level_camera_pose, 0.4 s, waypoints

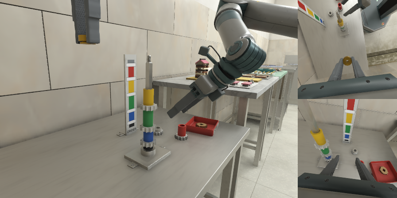R 101 177 580, -54 70 47, 66 0 75, 66. L -123 -36 377, 0 100 0, 73 0 -68, 33. Base. Camera 318, 0 23 97, 100 -1 0
R525544395446570547566500575066 L469491344500600500573500432033 B500500500

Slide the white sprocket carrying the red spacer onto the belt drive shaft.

R533555415447571547566499575066 L469491344500600500573500432001
